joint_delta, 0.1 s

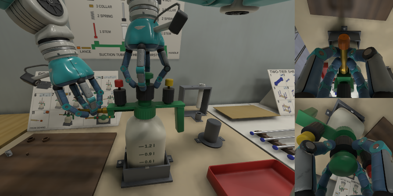R joints 92 67 -75 127 -76 86 -146, 353 -205 264, -1 0 -100, 71 71 -1, 41, tips 0 -27 123, 27 0 122, 0 27 122, -28 0 123. L joints 118 12 -114 72 -32 53 69, 427 -87 197, -14 -21 -97, 96 21 -19, 13, tips 0 13 122, 13 0 122, 0 -13 123, -14 0 123. Torso joints 431. Base. Head -38 20. Camera 151 -57 315, 75 -58 -34, -61 -79 0

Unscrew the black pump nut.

R507503507498511507498503t500498500i502500500m500502500r498500500 L503501500501501501502487t498485491i483501490m493521487r522501487 B500500500
